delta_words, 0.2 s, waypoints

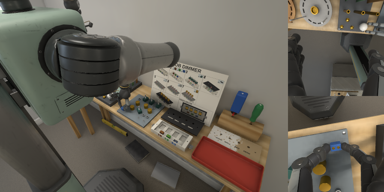R -174 627 708, -19 98 -9, -70 -7 71, 19, tips 0 -20 145, 23 102 129, 0 17 147, -23 103 129. L -387 305 914, 0 100 0, 77 0 -64, 126, tips 0 76 145, 23 -74 147, 0 -74 147, -23 -74 147. Base. Camera 654, -4 61 79, 100 6 0

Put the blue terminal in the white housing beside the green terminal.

R right 0 close 17t500508496i500494505m500487494r500494505 L right 0 tipaway 0 B500500500
